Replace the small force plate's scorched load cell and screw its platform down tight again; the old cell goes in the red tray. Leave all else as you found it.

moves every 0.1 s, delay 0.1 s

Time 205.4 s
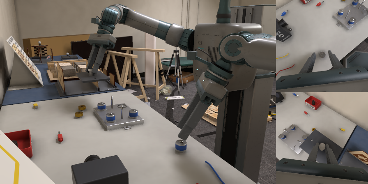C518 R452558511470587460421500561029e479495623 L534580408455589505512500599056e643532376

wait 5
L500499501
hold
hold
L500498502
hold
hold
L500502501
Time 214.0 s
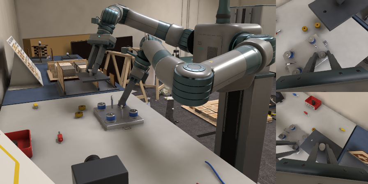C518 R452558512470587460421500561029e479494623 L486587490455589503507500600046e541543409

L501471500
L502463499500499500534
L503457496500498500500
L506458486500496500500
L510461472500492499500
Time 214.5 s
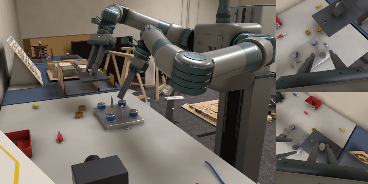C518 R452558512470587460421500561029e479494623 L486575490455589503506500600080e540535409

L516469456500489499500
L520478444500487499500
R504498497 L523485436500485499500
R508498491 L524489433500484499500e551486461
R515500481 L525490432500484499500e556479463
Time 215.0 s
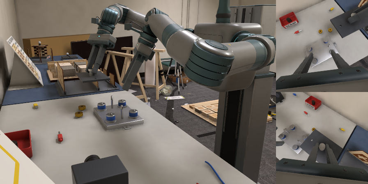C518 R452558512470587460421500561029e479494623 L491563472456590496491500600080e550527399

R524501470 L525491431499484499500e557484465
R531502460500499501500 L525491431499484499500e555492470
R536503453 L525491431499484500500
R538504450 L525491432499484500500
R539504450e497494441 L525490432499484501500
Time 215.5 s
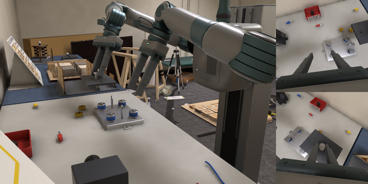C518 R461560499469587460421500561029e477491610 L501560443459590486468500595080e574522384

R539504450e500493441 L525489432499484501500
R539505450e503494440 L525490432499484501500
R536507455e504498444 L524490434499485501500
R531511462e504502452 L523491436499485501500
R522514474e502506465 L520491446499487502500
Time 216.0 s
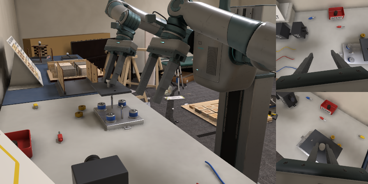C518 R476563477469587461421499561029e477488585 L511556414462589477448500585080e596523376

R513515486e500508478 L515493461499490501500
R506513495 L509495477498494501500
R502509499499500500500
L502498496
hold
